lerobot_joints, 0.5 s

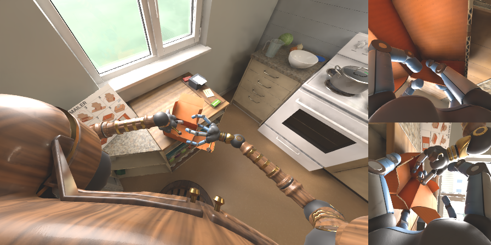R joints 70 43 -119 110 122 -31 -43, 500 93 132, 9 99 -10, 71 1 71, 150, tips 0 -100 178, 72 0 179, 0 69 179, -107 6 177. L joints 79 57 -121 132 20 -83 85, 539 263 34, 45 7 -89, -82 -36 -44, 14, tips 0 -1 178, 34 0 132, 0 -35 131, -36 -2 131. Torso joints 445. Base. Camera 101 21 816, 52 16 -84, 30 -96 0
{"right_j1.pos": 70.4, "right_j2.pos": 43.3, "right_j3.pos": -119.1, "right_j4.pos": 109.8, "right_j5.pos": 122.0, "right_j6.pos": -30.7, "right_j7.pos": -43.1, "right_grip.pos": 77, "right_thumb_x.pos": 0.0, "right_thumb_y.pos": -99.9, "right_thumb_z.pos": 177.8, "right_index_x.pos": 71.9, "right_index_y.pos": -0.3, "right_index_z.pos": 178.8, "right_middle_x.pos": 0.0, "right_middle_y.pos": 69.2, "right_middle_z.pos": 178.8, "right_ring_x.pos": -106.6, "right_ring_y.pos": 5.7, "right_ring_z.pos": 176.7, "left_j1.pos": 79.0, "left_j2.pos": 57.1, "left_j3.pos": -121.4, "left_j4.pos": 131.6, "left_j5.pos": 20.0, "left_j6.pos": -82.7, "left_j7.pos": 84.8, "left_grip.pos": 7, "left_thumb_x.pos": 0.0, "left_thumb_y.pos": -0.7, "left_thumb_z.pos": 178.5, "left_index_x.pos": 34.4, "left_index_y.pos": -0.4, "left_index_z.pos": 132.0, "left_middle_x.pos": 0.1, "left_middle_y.pos": -34.7, "left_middle_z.pos": 131.4, "left_ring_x.pos": -36.4, "left_ring_y.pos": -2.1, "left_ring_z.pos": 131.4, "t1.pos": 445.0, "forward.pos": 0.0, "left.pos": 0.0, "turn_left.pos": 0.0}

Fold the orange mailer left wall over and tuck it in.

{"right_j1.pos": 70.4, "right_j2.pos": 43.2, "right_j3.pos": -119.2, "right_j4.pos": 109.8, "right_j5.pos": 122.0, "right_j6.pos": -30.5, "right_j7.pos": -43.0, "right_grip.pos": 75, "right_thumb_x.pos": 0.0, "right_thumb_y.pos": -95.9, "right_thumb_z.pos": 179.4, "right_index_x.pos": 72.3, "right_index_y.pos": -0.3, "right_index_z.pos": 178.8, "right_middle_x.pos": 0.5, "right_middle_y.pos": 68.5, "right_middle_z.pos": 178.7, "right_ring_x.pos": -98.0, "right_ring_y.pos": 0.7, "right_ring_z.pos": 179.2, "left_j1.pos": 79.5, "left_j2.pos": 56.9, "left_j3.pos": -121.9, "left_j4.pos": 130.8, "left_j5.pos": 20.2, "left_j6.pos": -81.2, "left_j7.pos": 84.5, "left_grip.pos": 8, "left_thumb_x.pos": 0.0, "left_thumb_y.pos": 1.6, "left_thumb_z.pos": 179.6, "left_index_x.pos": 34.4, "left_index_y.pos": -0.4, "left_index_z.pos": 131.9, "left_middle_x.pos": -0.3, "left_middle_y.pos": -34.2, "left_middle_z.pos": 133.5, "left_ring_x.pos": -29.7, "left_ring_y.pos": 2.8, "left_ring_z.pos": 129.9, "t1.pos": 444.2, "forward.pos": 0.0, "left.pos": 0.0, "turn_left.pos": 0.0}
